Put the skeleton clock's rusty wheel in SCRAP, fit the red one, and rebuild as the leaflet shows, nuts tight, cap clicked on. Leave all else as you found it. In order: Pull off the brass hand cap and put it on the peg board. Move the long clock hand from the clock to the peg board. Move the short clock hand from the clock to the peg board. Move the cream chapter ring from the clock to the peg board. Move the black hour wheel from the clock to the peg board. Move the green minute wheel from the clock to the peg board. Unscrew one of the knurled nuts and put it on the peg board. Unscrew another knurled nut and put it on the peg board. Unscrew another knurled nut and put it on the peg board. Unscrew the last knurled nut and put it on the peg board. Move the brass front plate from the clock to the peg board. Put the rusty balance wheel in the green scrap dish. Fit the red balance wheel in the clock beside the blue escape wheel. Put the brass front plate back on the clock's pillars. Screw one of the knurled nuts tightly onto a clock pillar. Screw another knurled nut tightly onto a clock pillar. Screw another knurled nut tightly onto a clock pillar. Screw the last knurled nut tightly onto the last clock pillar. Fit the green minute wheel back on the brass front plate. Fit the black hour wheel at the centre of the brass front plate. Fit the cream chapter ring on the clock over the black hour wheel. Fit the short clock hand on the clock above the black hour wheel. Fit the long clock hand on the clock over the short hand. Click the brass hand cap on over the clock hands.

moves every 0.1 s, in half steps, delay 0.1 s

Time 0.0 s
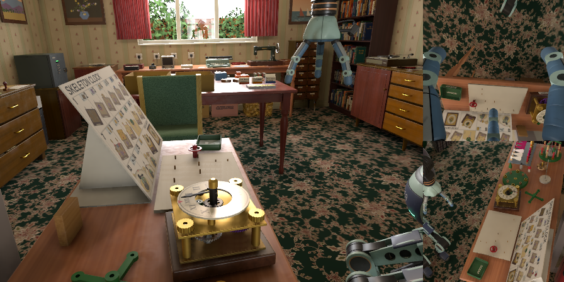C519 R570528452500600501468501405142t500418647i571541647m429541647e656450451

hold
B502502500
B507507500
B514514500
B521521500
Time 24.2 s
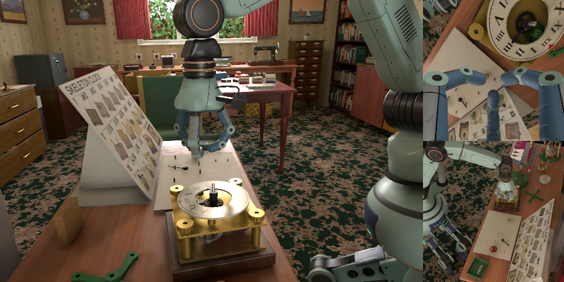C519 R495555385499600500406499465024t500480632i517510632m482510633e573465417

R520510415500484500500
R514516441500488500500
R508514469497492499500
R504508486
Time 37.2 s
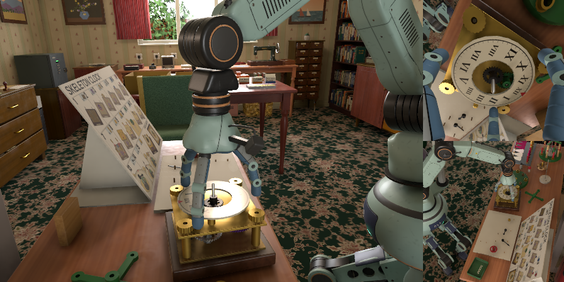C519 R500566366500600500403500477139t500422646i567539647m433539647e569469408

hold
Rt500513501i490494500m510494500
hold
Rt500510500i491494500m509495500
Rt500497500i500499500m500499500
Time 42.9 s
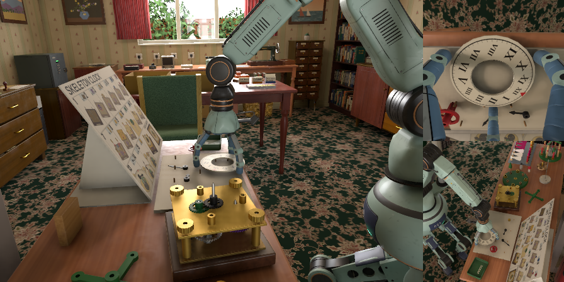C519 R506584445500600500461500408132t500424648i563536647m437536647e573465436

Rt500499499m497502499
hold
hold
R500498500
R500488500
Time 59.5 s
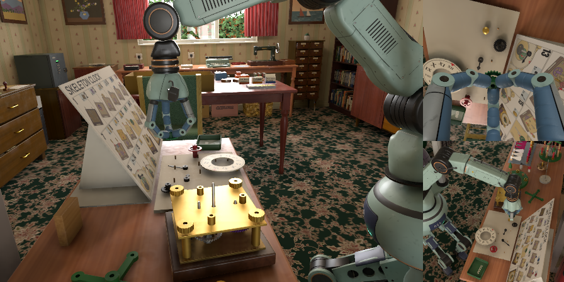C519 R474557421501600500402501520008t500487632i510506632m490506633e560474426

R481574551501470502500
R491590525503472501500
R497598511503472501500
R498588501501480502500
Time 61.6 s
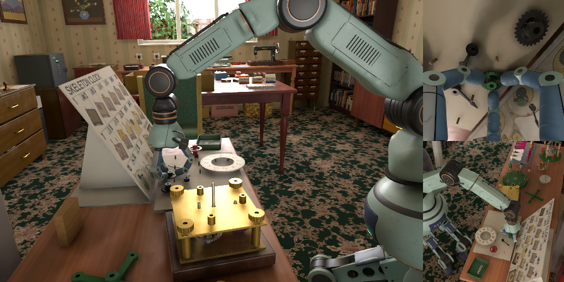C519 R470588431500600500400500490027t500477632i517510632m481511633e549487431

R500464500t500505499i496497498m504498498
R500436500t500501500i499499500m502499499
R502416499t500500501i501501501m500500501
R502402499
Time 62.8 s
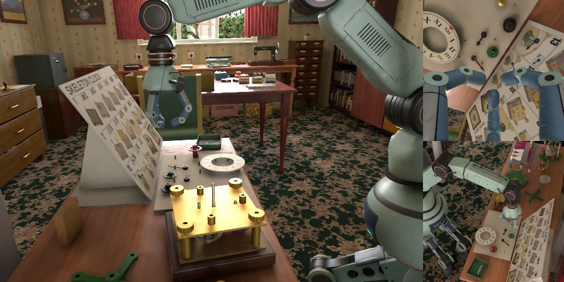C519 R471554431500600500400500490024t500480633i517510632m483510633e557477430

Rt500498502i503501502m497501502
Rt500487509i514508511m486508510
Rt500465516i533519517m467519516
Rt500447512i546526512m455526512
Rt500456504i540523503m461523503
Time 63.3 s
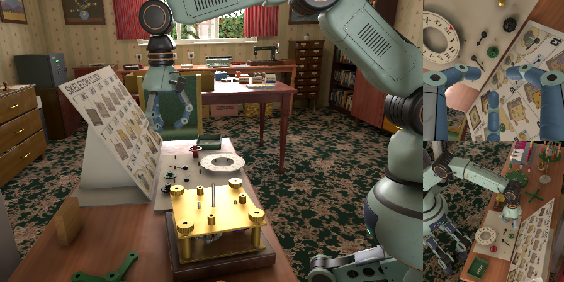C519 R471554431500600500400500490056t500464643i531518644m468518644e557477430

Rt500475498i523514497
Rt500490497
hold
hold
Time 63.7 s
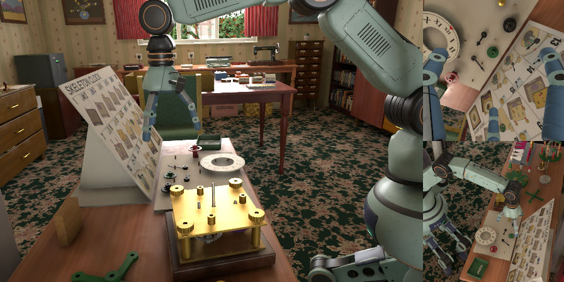C519 R471554431500600500400500490142t500420647i570541647m430540647e557477430

R506500477500530500500t500512500i490494499m509494499
R511500451500564500500t500514500
R515500431500590500500t500512500i491495499m508495499
R517500421500606500500t500507500i491494500m509495500
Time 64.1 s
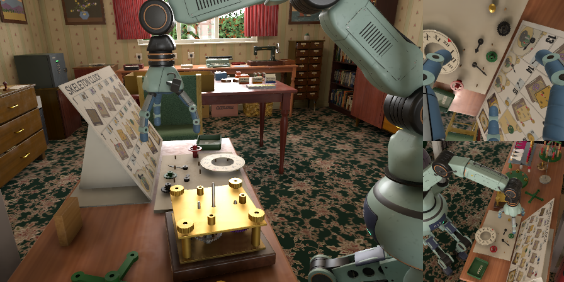C519 R472554426500600500401500513127t500429647i562536647m438536647e558476428

R518500418499612498500t500504500i490494500m510494500
R519500420497612499500t500504500i490494500m510494500
R519500420498612501500t500505500i490494500m510495500
R520500417500610500500t500507500i490494500m510494500
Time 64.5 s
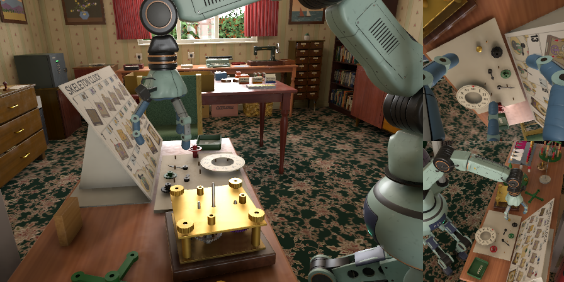C519 R475554408500600500441500581105t500436647i551530647m448530647e560474422

R519500415499612498500t500508500i490494500m510494500
R519502420499612498500t500508500i490494500m510494500
R519504420499614498500t500509500i490494500m510494500
R517510421500610500500t500508500i489494500m511494500
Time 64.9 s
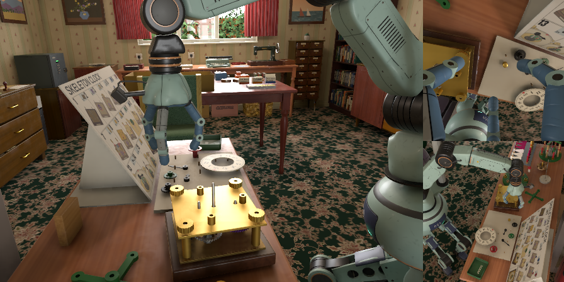C519 R479554391500600500520500598081t500446647i539523647m460523647e562473416

R513522439500594500500t500510500i489494500m511494500
R510530459498576501500t500512500i489494500m511494500
R504520482498542501500t500512500i495497500m505497500
R502508495499516498500t500513500i495497500m505497500
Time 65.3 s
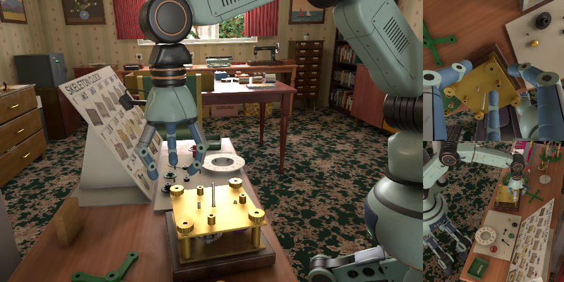C519 R482558377500600500579500562053t500458647i527515647m473516647e561475410

R500500500t500512500
R499500503500500500500t500503499i494496498m506496498
Rt500504500i499500500m501499500
R500500500t500504499i496498499m504498499
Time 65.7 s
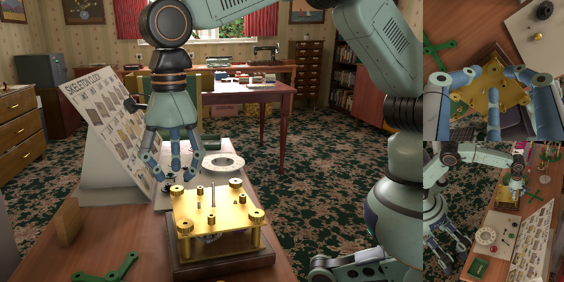C519 R483559376500600500583500556036t500472647i521512646m478513647e561475410

R500502500t500503500i502501501m499501501
R500520500t500501500
R500538500
R500542500
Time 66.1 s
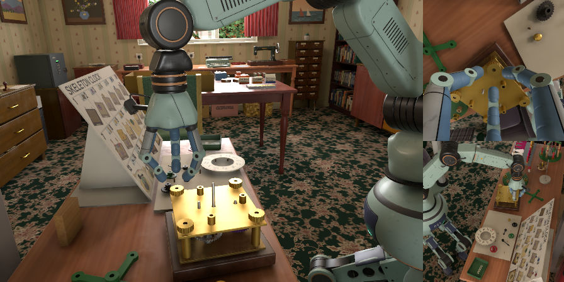C519 R483561376500600500583500556033t500474646i521512647m479512647e561475410

R500532500
R500516500
R500506500
hold
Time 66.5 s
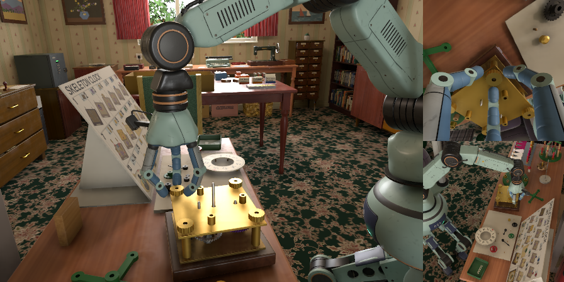C519 R483567376500600500583500556034t500474647i522512647m478512647e559477409

hold
R500500500500498500500t500505500i495497500m505497500
hold
R500500500500496500500t500505500i495497500m505497500
R500500500500484500500t500505500i495497500m505497500
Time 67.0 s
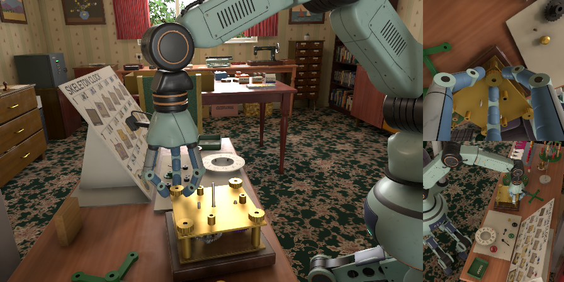C519 R483568376500600500582500557027t500478647i519511647m481511647e559477409

R500500500500448500500t500505500i499499499m501500499
R500500500500410500500t500505500i499500499m501500499
R500500500498392501500t500502499i495496498m506498498
R500500500498388501500t500506497i488492495m513494495
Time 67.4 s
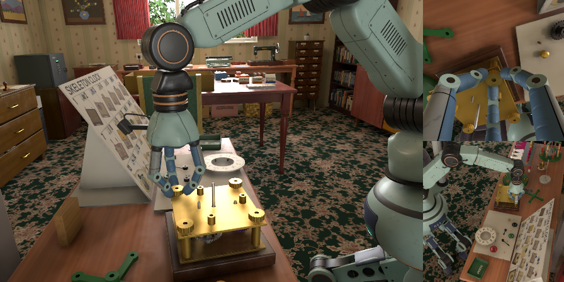C519 R483568376500600500555500583022t500482647i517511647m482509647e559477409

R501500502501386502500t500511494i483489491m519490491
R500500500501386502500t500513494i482489490m519490490
R500500500500388500500m518491490
R500500500500388500500t500512494
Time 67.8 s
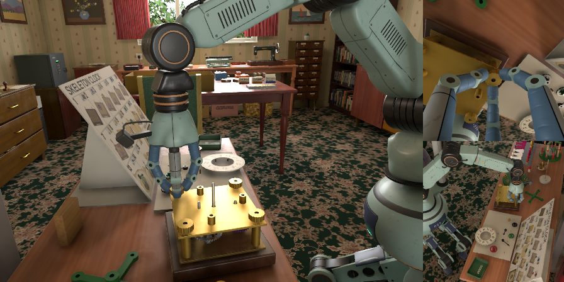C519 R483568376500600500475500597019t500483646i515509647m484508647e559477409

R500500500500386500500i483489490
R500500500498386501500
R500500500498386501500
R500498500501388502500
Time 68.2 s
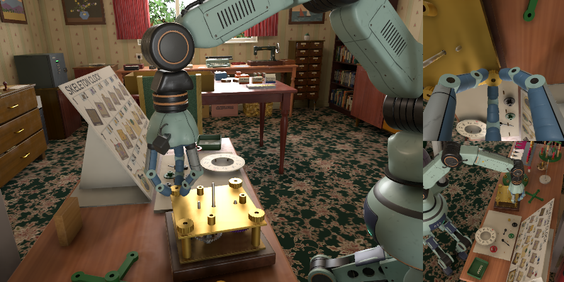C519 R483568376500600500411500546019t500483646i515509647m484508647e559477409

R500500500501390502500
R500500500500388500500
R498498501500386500500
R498500501500386500500
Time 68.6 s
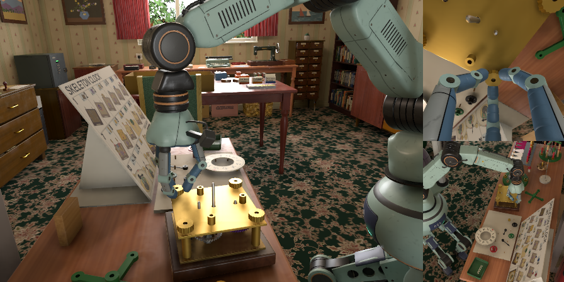C519 R483568376500600500406500465019t500483646i515509647m484508647e559477409

R500500500501386502500
R500498500501388502500
R500498500500386500500
R498500501500386500500
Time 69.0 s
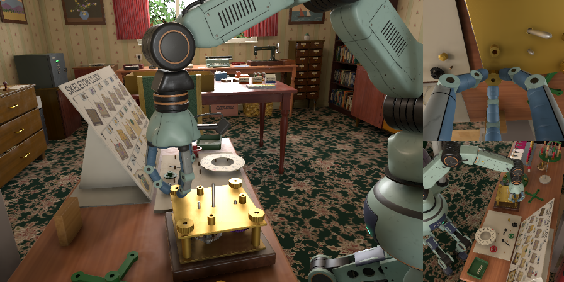C519 R483567376500600500464500407019t500483646i515509647m485508647e559477409

R498500501498388501500
R500498500499388503500
R500498500501388502500
R500498500501386502500
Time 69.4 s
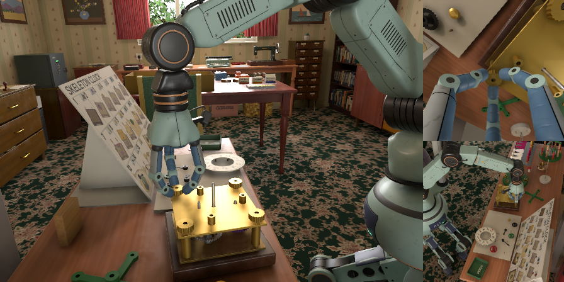C519 R483567377500600499545500411019t500483646i515509647m485508647e559477410

R498500501500386500500
R498498501500388500500
R499498498501386502500
R499498498499394503500
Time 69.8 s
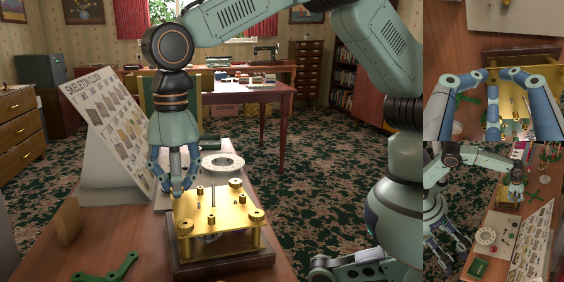C519 R483567377500600500597500475019t500483646i515509647m485508647e559477409

R500498500498434501500
R500500500500476500500t500513494i484489491m517491491
hold
hold
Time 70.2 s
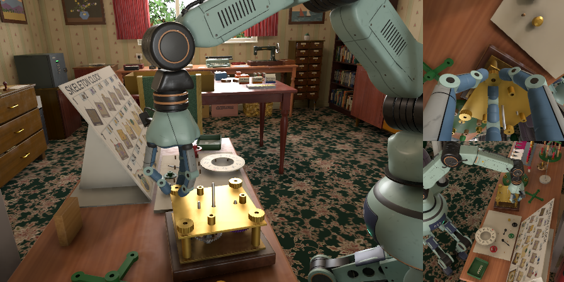C519 R483567377500600500597500525019t500483646i515509647m485508647e559477410

R500500500500502500500t500507497i492494496m509496496
R500500500500504500500t500499500i499500500m501500500
R500500500500506500500t500498500i502501500m498501500
R500500500500516500500t500496500i503502500m497502500
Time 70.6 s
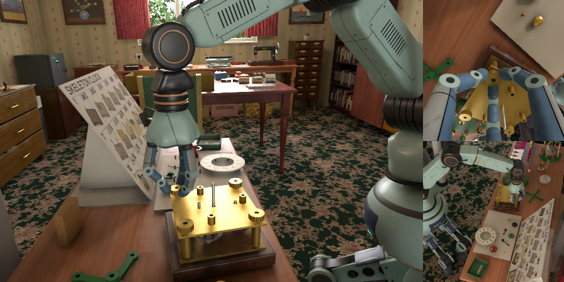C519 R483567377500600500597500524020t500482646i516509647m484509647e559477409

R500500500500552500500t500496499i503502499m497502499
R500500500500590500500t500498500
R500500500499610498500t500499500i502501500m498501500
R500500500499612498500
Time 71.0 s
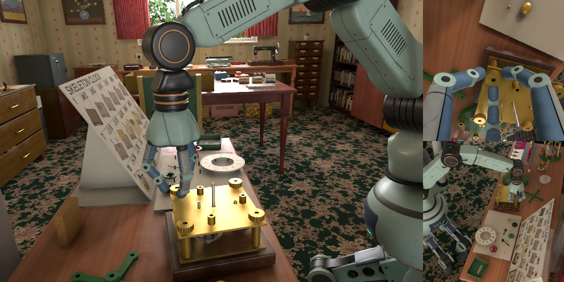C519 R483567377500600500599500487028t500478646i519511647m481511646e559476409

R500500500500612500500t500499500
R500500500500614500500
R500500500499612498500
R500500500499612498500
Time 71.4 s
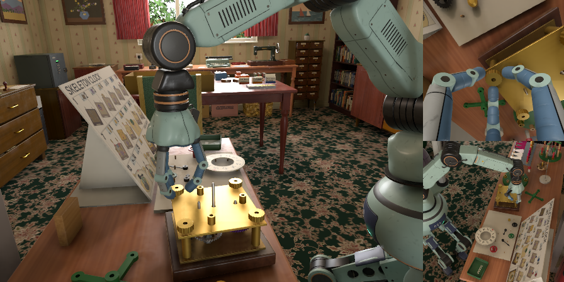C519 R483567377499600500556500417030t500477646i520512647m480511647e559476410

R500500500501612497500
R500500500501614497500
R499502498500612500500
R500500500500612500500
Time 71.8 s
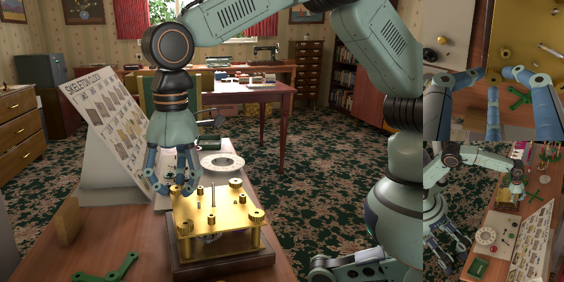C519 R483567377500600500475500403030t500477646i520512647m480511647e559477409

R500500500500612500500
R498500501499612498500
R500500500499612498500
R500500500500614500500
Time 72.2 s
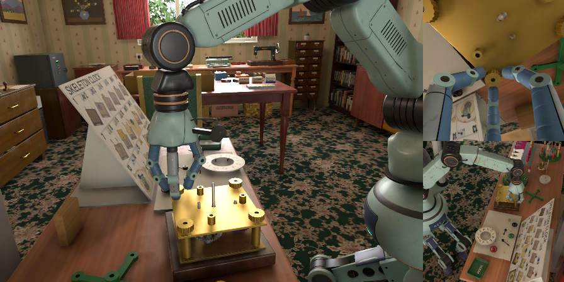C519 R483567376500600500412500453030t500477646i520512647m480511647e559477409

R500500500500614500500
R500500500499612498500
R500500500499612498500
R500500500500614500500
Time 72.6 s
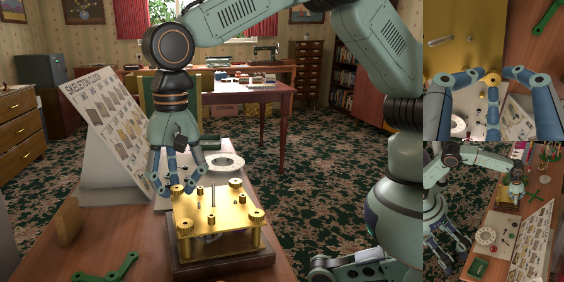C519 R483567376500600500406500535030t500477646i520512647m480511647e559477409

R500500500500612500500
R500500500500612500500
R500500500499612498500
R500500500499614498500
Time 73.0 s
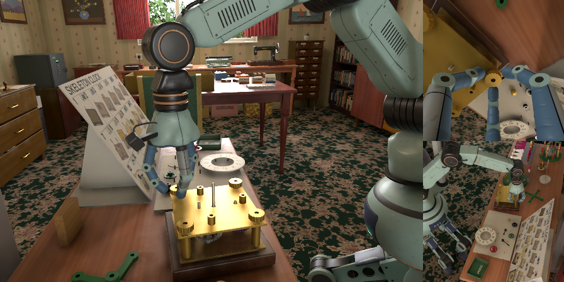C519 R483567376500600500464500593030t500477646i520512647m480511647e559477409

R500500500502612499500
R500500500502612499500
R500500500500614500500
R500500500500606500500
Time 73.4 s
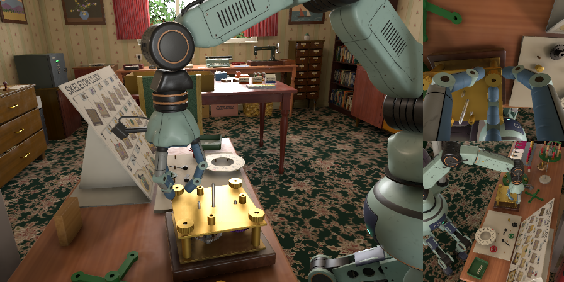C519 R483567376500600500546500589030t500477646i520512647m480511647e559477409

R500500500500566500500
R500500500500522500500
hold
R500500500500500500500
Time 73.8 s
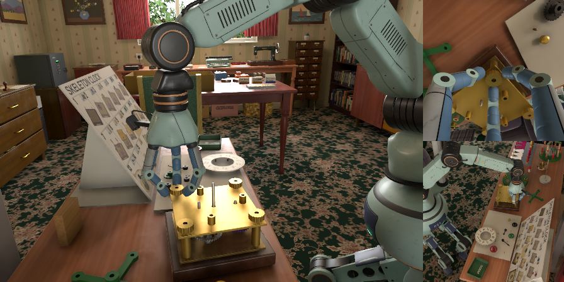C519 R483567376500600500583500556030t500477646i520512647m480511647e559477409

hold
Rt500504501i495497500m505498500
R500502500500496500500
R500502500500486500500t500505500i495497500m505497500
R500500500500448500500t500506500i495497500m503499500
R500500500500408500500t500502499i498499499m502499499
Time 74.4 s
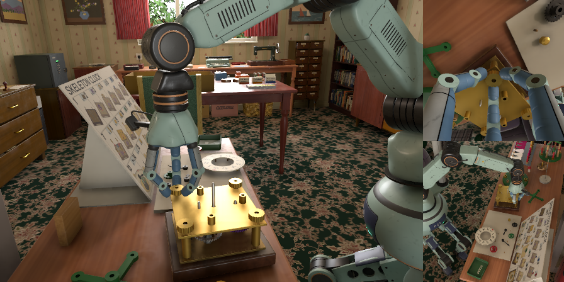C519 R483568376500600500581500559022t500481647i517510647m483509647e559477409

R500500500500390500500t500505497i493496496m508497496
R500502500500388500500t500509495i489492493m513494493
R500500500500388500500t500511495i486491492m516492492
R500498500498386501500m516493492
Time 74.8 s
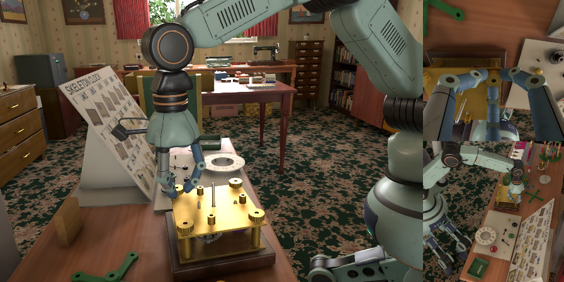C519 R483568376500600500519500598020t500482646i515509647m484508647e559477409

R498498501498388501500
R498498501499386503500
R498500501501388502500
R500498500500386500500
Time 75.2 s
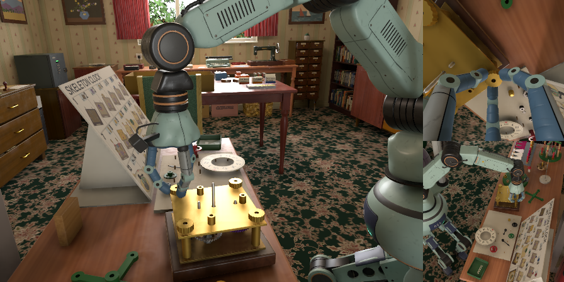C519 R483568376500600500439500579019t500483646i515509646m484508646e559477409

R498498501500386500500m516495493
R498500501498388501500
R500498500498388501500
R499498498501388502500
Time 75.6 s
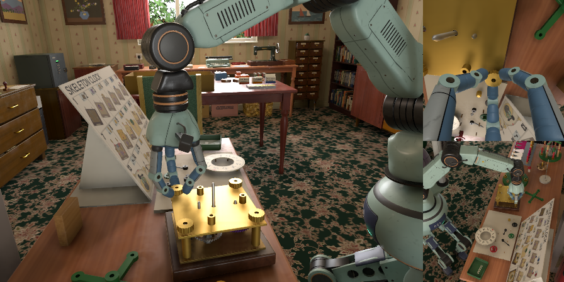C519 R483568377500600500400500506019t500482646i515509646m484508646e559477410

R499500498501386502500
R499498498500386500500
R499498498500388500500
R500500500498388501500
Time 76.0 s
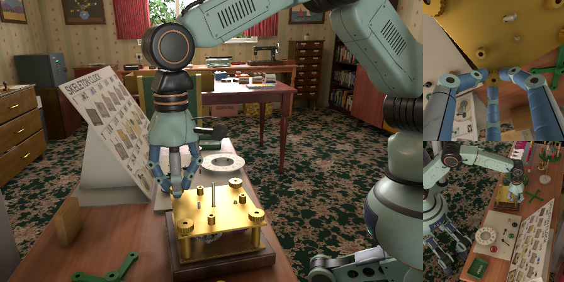C519 R483568377500600500429500430019t500482646i515509647m485508646e559477409

R500498500499388503500
R499498498501388502500
R499498498500386500500
R500500500500388500500
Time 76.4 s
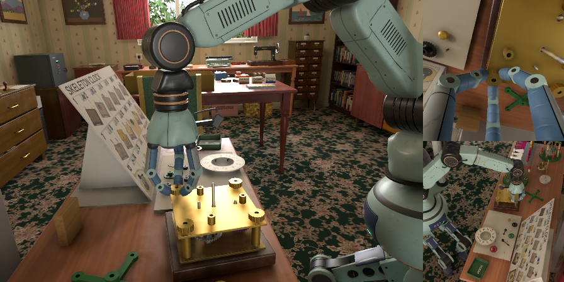C519 R483567377500600500505500400019t500482646i516509647m485508646e559477409

R500498500501388502500
R500498500501386502500
R500500500500386500500
R500498500498388501500
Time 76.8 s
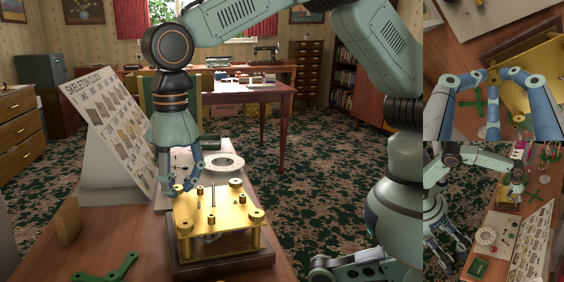C519 R483567376500600500578500438019t500483646i516509647m485508647e559477409

R500498500498388501500i486491492m515496493
R500498500501394502500
R500500500501434502500
R501500502500474500500
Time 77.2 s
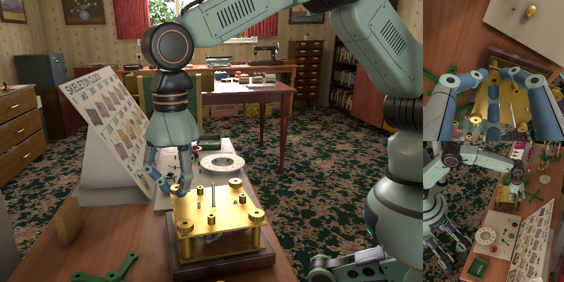C519 R483567376500600500599500514019t500483646i516509647m485509647e559477409

Rt500508496i487493493m513495494
Rt500507497i488494494m511496495
R501498502500502500500t500506498i490495496m509497496
R500498500500504500500t500502499i497498499m503499499
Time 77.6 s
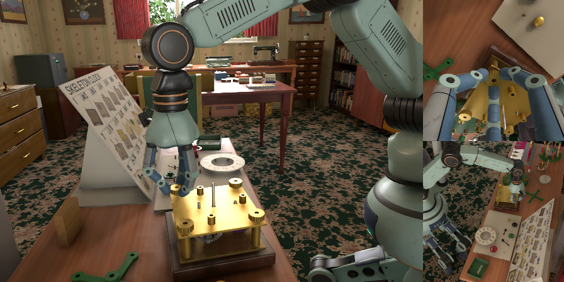C519 R483567376500600500597500526019t500483646i516509647m485509647e559477409

R500500500500504500500t500499500i501500500m499501500
R500500500500506500500t500497500i503501500m498502500
R500500500500516500500t500496500i504502500m496502500
R500500500500552500500
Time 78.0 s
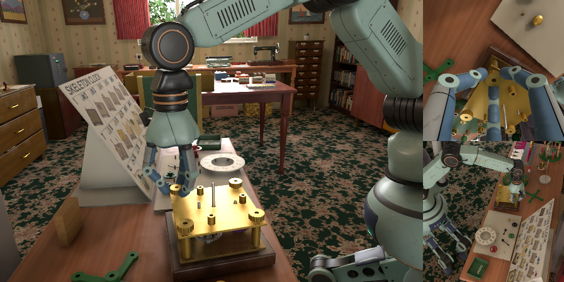C519 R483567376500600500597500523023t500480647i518509647m483510647e559477409

R500500500500590500500
R500500500500608500500
R500500500499608498500t500499500
R500500500499612498500
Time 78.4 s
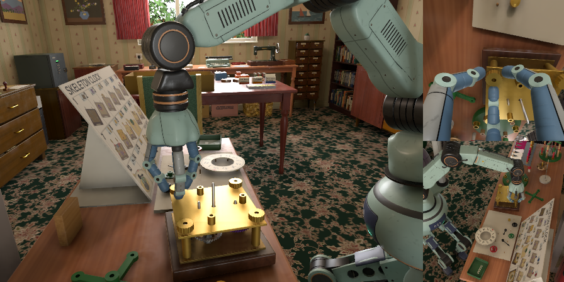C519 R483567376500600500594500467030t500478647i521511647m480512647e559477409

R500500500501612497500
R500500500502610499500i499501500
R500500500500610500500
R500500500500612500500
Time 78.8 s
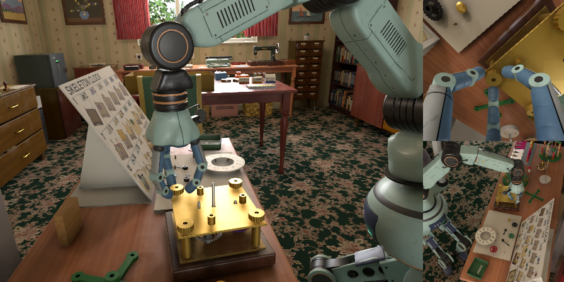C519 R483567376500600500539500408030t500477647i521511647m480512647e559477409

R500500500499610498500
R500500500499612498500
R500500500500612500500
R500500500500612500500
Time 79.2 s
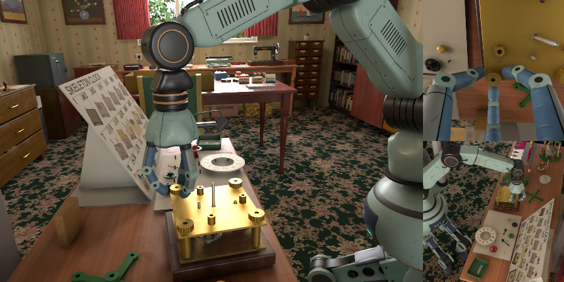C519 R483567376500600500459500409030t500477647i520512647m480512647e559477409

R500500500499612498500
R500500500499610498500
R500500500501612497500
R500500500502610499500
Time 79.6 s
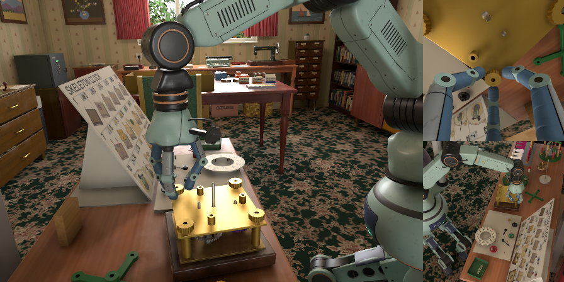C519 R483567376500600500405500470030t500477647i520512647m480512647e559477409

R500500500500610500500
R500500500500610500500
R501500502500612500500
R500500500500612500500
